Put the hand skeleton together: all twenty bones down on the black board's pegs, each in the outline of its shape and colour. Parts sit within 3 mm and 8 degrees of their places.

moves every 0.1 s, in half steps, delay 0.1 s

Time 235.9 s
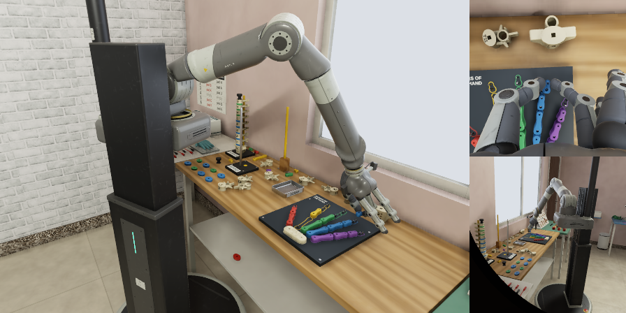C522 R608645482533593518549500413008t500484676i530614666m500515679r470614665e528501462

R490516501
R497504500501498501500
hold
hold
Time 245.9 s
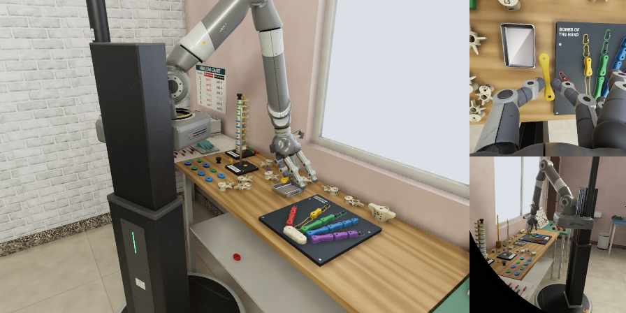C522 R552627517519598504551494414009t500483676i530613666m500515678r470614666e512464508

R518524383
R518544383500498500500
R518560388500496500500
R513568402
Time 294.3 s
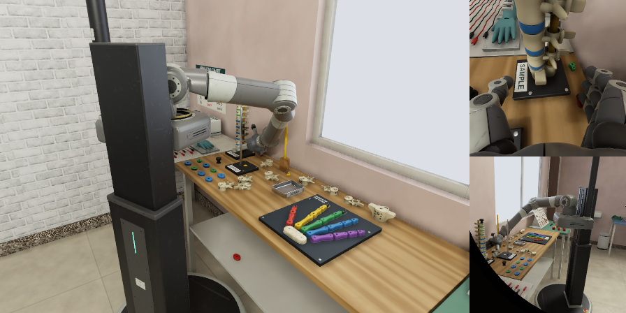C522 R517646651464551578591500542136t500420676i530579678m500579678r470579678e539549520

hold
hold
R501500496499502501500t500501500i500499500r500498500
R503500494497504503500t500502500m500499500
R504500487497504503500
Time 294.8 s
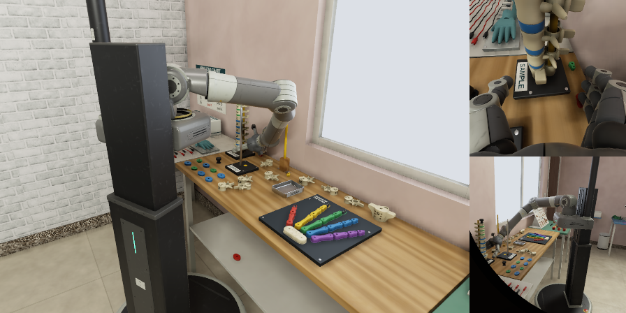C522 R517646650465551578591501540135t500420676i530578678m500579678r470578678e539549519

R504500482494506503500t500502500i500499500m500499500
R504500479494508503500i500499500m500499500r500499500
R504500476493510504500i500499500
R504498473493510504500t500501500i500499500m500499500r500498501
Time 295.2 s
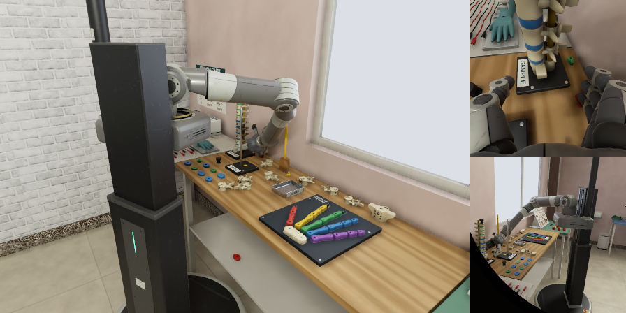C522 R518646646468553578593503536132t500422676i530577678m500577678r470578678e540547516

R506498472493510504500i500499500m500499500
R504500473493510504500t500501500i500499500m500499500
R506500475493508504500i500499500m500499500r500498500
R504500476493508504500
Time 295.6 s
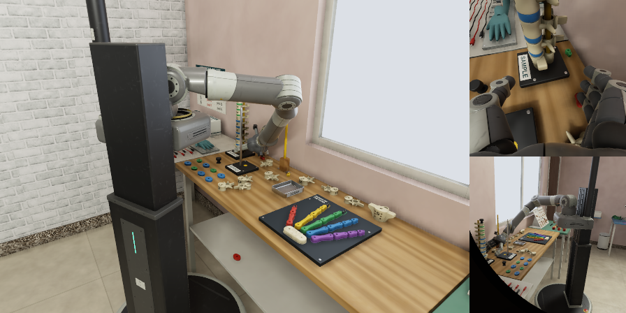C522 R519645640472557578595507529130t500423676i530576678m500576678r470576678e541544511

R504502479496508504500t500501500i500499500m500499500
R501502484496506504500r500499500
R501502490i500499500m500499500
Rt500501500i500499500m500499500r500499500
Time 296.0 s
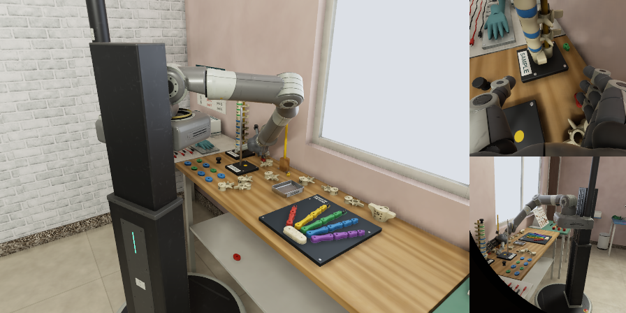C522 R520645636475559577597509524128t500424677i530575678m500575678r470575678e542541507

Ri500499500m500499500r500499500
Rt500501500i500499500m500499500r500499500
Ri500499500m500499500r500499500
Rt500501500i500499500m500499500
Ri500499500m500499500r500498500
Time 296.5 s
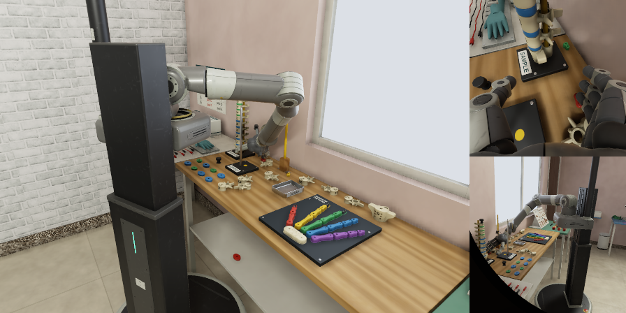C522 R521645636475559577597509524125t500426677i530574678m500574678r470574678e542541507

Rt500501500i500499500m500499500
R499502499i500499500m500499500
Rt500501500i500498500m500499500
Rt500501500m500499500r500498501
Rt500501500m500499500
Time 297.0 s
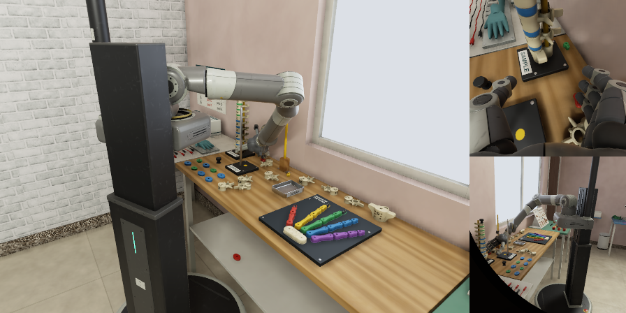C522 R520645636475559577597509524122t500427677i530571678m500572678r470572678e542541507

Rt500501500m500499500
Ri500499500m500499500
Rt500501500m500499500
Rm500499500r500498500
Rm500499500
Rt500501500i500499500m500499500
Rm500499500r500498500
Ri500499500m500499500
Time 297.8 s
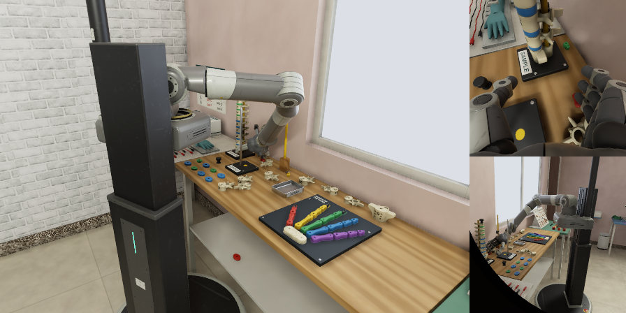C522 R520645636475559577597509524120t500428677i530571678m500571678r470571678e542541507

Ri500499500m500499500
Rt500501499i500498500m500498500
Rr500499500
Rt500501500
Rt500502500i500499500m500499500r500498500
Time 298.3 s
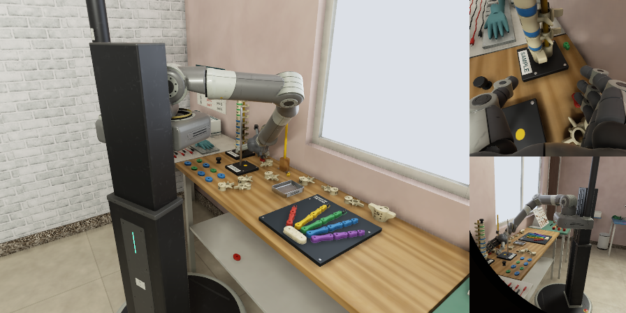C522 R520645636475559577597509524117t500430676i530569678m500570678r470570678e542541507

Ri500498500m500499500
Rm500498500
Rr500498500
Rt500502500
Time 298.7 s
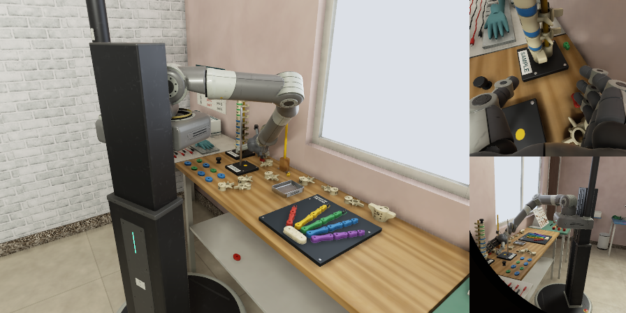C522 R520645636475559577597509524114t500431676i530568678m500568678r470568677e542541507

Ri500499500m500498500r500498500
Ri500498500r500498501
Rr500498501
Rt500502500m500499500
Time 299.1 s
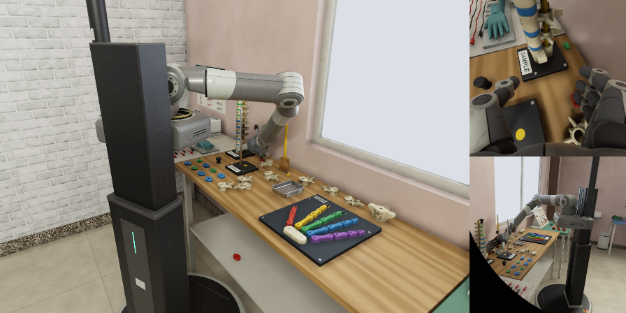C522 R520645636475559577597509524111t500432676i530566678m500567678r470567678e542541507

Rt500499500
Rt500499500m500499500
Rt500499500
hold
R501498501r500499500
R500494503501502501500
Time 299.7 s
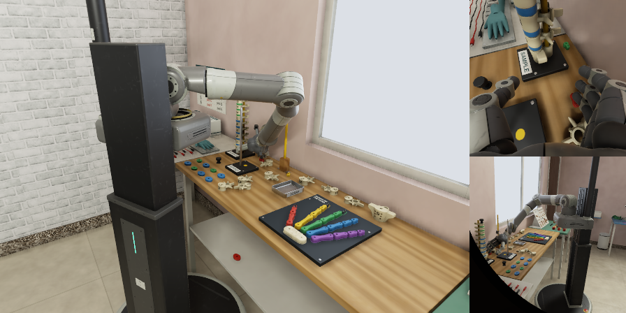C522 R520645636475559577597509524111t500432676i530566678m500566678r470566678e542541507

R499486504
R499480507503500503500
R497478520504498501500
R493482535508496500500t500497500i500503500m500502500r500503500
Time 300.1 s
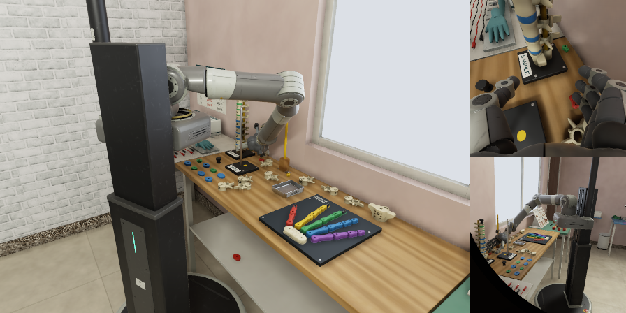C522 R520642637475558578597510523111t500432676i530566678m500566678r470565678e542540507

R486488548513494501500
R482492552514494503500t500495500i500504500m500504500r500505500
R479496555516492501500i500504500m500504500r500504500
R480500548516492499500
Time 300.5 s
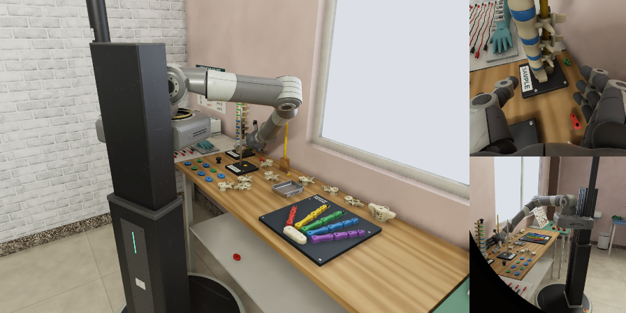C522 R518639646471551581596509528115t500429676i530569678m500568678r470568678e541546511

R487500527m500502500
R496500507503500500500r500501500e499502507
Re501486510
hold
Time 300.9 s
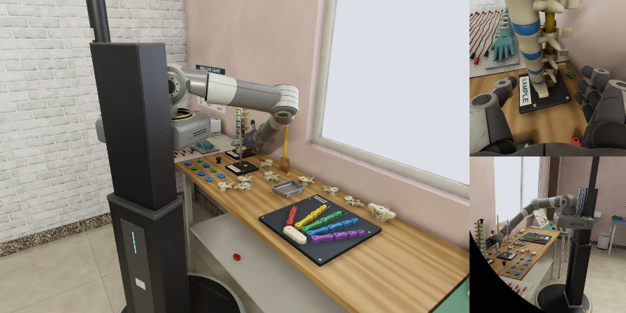C522 R515639653469545583594507532120t500427676i530571678m500571678r470571678e540550515

R499500501501500501500t500497500i500502500m500502500r500502500e500490511
R494500517507496501500i500503500m500503500r500503500
R486504537514492500500t500497500
R480510548517490500500
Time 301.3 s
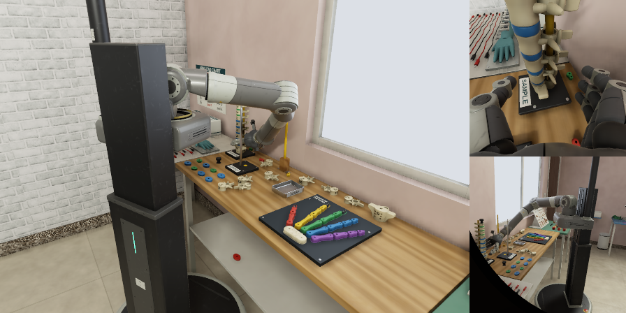C522 R514639656466542584594506534125t500425676i530573678m500573678r470573678e539553519

R482510547517490503500
R486510542517492503500
R487512538516494501500
R489512531513494501500
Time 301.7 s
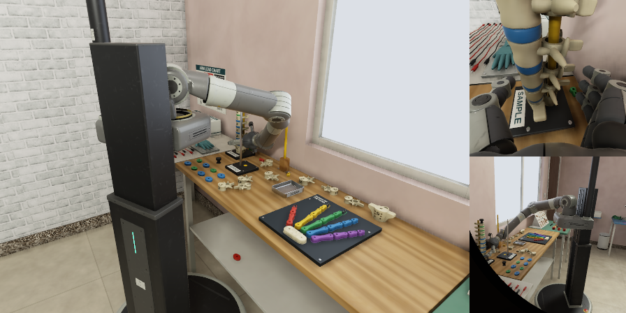C522 R510641666460531586591502542127t500424676i530574678m500574678r470574678e534563527

R493508524510494501500
R496506516507496501500
R496504510
hold
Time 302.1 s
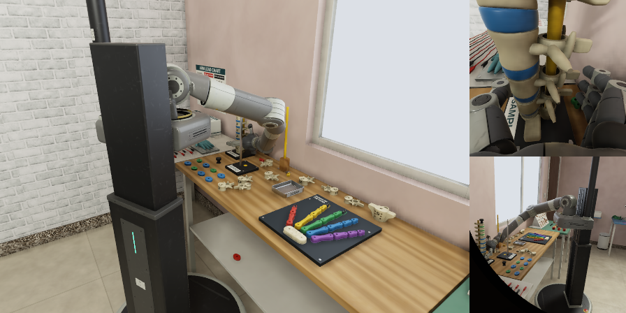C522 R508643670456525586589500546127t500424676i530574678m500574678r470574678e531567532

hold
hold
R499504501
R497508503
